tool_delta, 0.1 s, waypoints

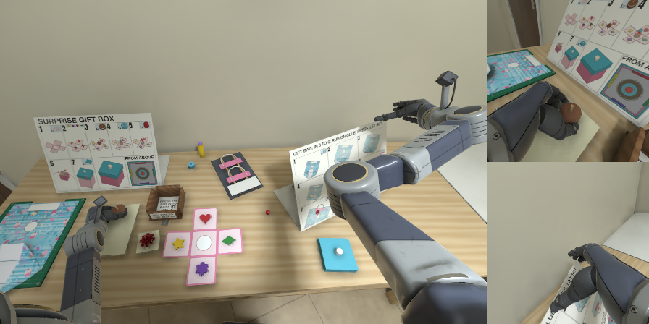R 459 377 575, -50 57 65, 79 0 61, 96, tips 15 -12 123, 21 106 124, 4 106 125, -13 107 122, -28 104 102. L -458 682 400, 24 74 62, 93 0 -36, 25, tips 15 -19 124, 15 -74 125, 6 -44 66, -10 -41 58, -21 -40 53. Base. Camera 1471, 0 73 69, 100 0 0

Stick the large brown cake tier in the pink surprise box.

R500500500500500501500t500500500i500500500 L515515475499500501486t501479495i503523494m500500498r500499499l500499498 B501500500
